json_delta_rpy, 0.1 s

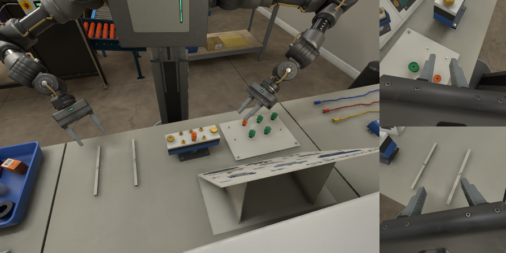R 469 -249 915, 53 55 -65, 71 -70 -1, 72. L 370 319 911, 36 -64 -68, -87 -49 0, 30. Camera 867 91 1429, -64 2 -76, 2 100 0

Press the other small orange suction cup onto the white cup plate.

{"left": {"position": {"x": -2.0, "y": 4.1, "z": -5.2}}}
